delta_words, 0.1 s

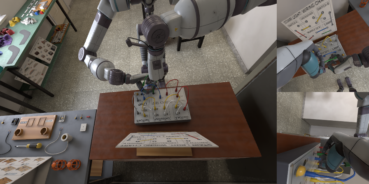R -11 706 404, 63 48 -61, 74 -12 66, 0, tips 24 42 133, 29 67 135, 9 56 79. L -12 539 409, -10 87 49, -17 -50 85, 0, tips 23 -49 134, 28 -64 136, 9 -56 78. Base. Camera 799, -14 86 49, 99 16 0

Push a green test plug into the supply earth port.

R down 5 away 1 open 1t503517492i503486492m500500500 L right 0t502491495i502508495m500500500 B500500500
